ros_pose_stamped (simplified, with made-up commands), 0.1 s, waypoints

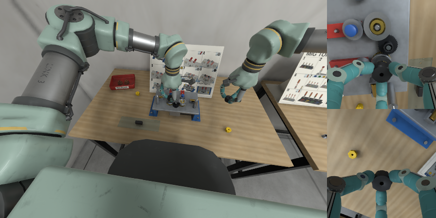R 482 -245 172, 0 0 -100, 100 3 0, 26, tips 0 -21 147, 19 10 146, -18 10 146. L 496 29 123, 0 1 -100, -91 -41 0, 24, tips 0 21 145, 18 -11 145, -17 -9 145. Base. Camera 100 9 542, 60 8 -80, 14 -99 0
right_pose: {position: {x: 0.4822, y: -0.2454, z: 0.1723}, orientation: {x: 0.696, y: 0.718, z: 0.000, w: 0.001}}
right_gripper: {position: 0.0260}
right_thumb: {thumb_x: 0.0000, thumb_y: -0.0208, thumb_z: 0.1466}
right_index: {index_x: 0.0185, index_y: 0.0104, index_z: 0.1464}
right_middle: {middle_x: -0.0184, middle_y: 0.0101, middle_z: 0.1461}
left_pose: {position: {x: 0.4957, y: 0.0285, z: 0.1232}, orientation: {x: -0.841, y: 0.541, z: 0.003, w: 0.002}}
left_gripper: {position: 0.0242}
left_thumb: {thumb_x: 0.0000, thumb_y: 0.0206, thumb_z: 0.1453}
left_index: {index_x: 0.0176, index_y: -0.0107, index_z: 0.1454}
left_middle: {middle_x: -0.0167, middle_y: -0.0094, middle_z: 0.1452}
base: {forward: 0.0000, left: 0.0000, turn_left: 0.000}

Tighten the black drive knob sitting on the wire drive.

right_pose: {position: {x: 0.4816, y: -0.2463, z: 0.1724}, orientation: {x: 0.701, y: 0.713, z: 0.000, w: 0.000}}
right_gripper: {position: 0.0106}
right_thumb: {thumb_x: 0.0000, thumb_y: -0.0123, thumb_z: 0.1432}
right_index: {index_x: 0.0073, index_y: 0.0045, index_z: 0.1412}
right_middle: {middle_x: -0.0063, middle_y: 0.0036, middle_z: 0.1403}
left_pose: {position: {x: 0.4969, y: 0.0283, z: 0.1235}, orientation: {x: -0.533, y: 0.846, z: 0.002, w: 0.002}}
left_gripper: {position: 0.0103}
left_thumb: {thumb_x: 0.0000, thumb_y: -0.0019, thumb_z: 0.1333}
left_index: {index_x: -0.0100, index_y: 0.0083, index_z: 0.1245}
left_middle: {middle_x: 0.0111, middle_y: 0.0064, middle_z: 0.1259}
base: {forward: -0.0001, left: 0.0000, turn_left: -0.001}
